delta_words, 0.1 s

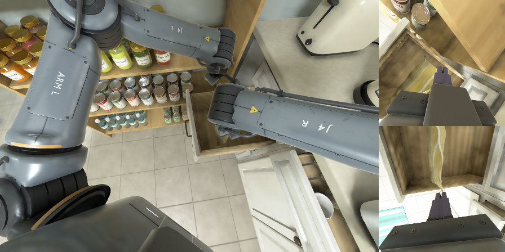R 170 501 165, 29 96 4, 92 -29 28, 2. L 131 502 439, 17 89 42, 72 -40 57, 2. Base. Head 31 69. Camera 1320, 0 93 36, 100 0 0

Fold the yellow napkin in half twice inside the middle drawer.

R down 17 tipaway 0 close 1 L down 18 tipaway 0 close 2 B500500500
